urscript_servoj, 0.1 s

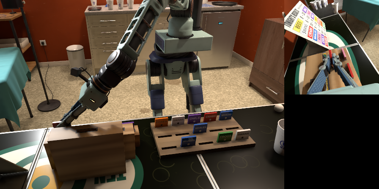R joints 29 68 -12 60 130 -37 97, 548 -576 173, -2 -72 -69, -100 3 0, 8. Torso joints 374. Base. Camera 1135 -416 596, -85 15 -50, 18 98 -2
servoj([0.5136, 1.1901, -0.2136, 1.0515, 2.2706, -0.6488, 1.6940])
rq_move(241)
set_torso([0.374])
set_base([0.000, 0.000, 0.0000])

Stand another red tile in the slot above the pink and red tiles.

servoj([0.5128, 1.2017, -0.2160, 1.0472, 2.2672, -0.6439, 1.7029])
rq_move(255)
